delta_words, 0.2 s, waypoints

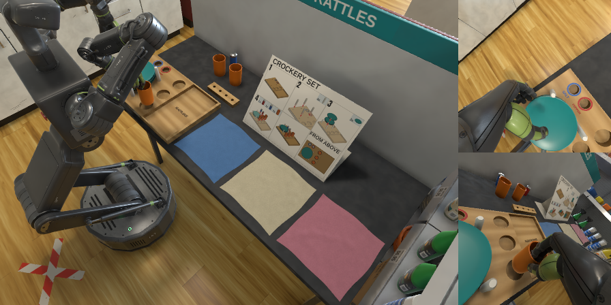R -379 825 903, 9 100 -1, 99 -9 -5, 0, tips 15 39 124, 23 54 125, 6 54 125, -10 43 56, -22 42 51. L -472 785 1135, 50 76 -41, 50 -64 -58, 67, tips 15 -6 125, 21 -88 125, 4 -88 125, -12 -88 122, -27 -90 109. Base. Camera 1753, 0 82 57, 100 0 0

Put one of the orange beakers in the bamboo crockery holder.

R left 10 down 3 near 1 tipaway 0 open 1t502517494i498492497m500492496r500500500l501500500 L up 1 tipaway 0t500501500i500500500r500500500l499500500 B500500500
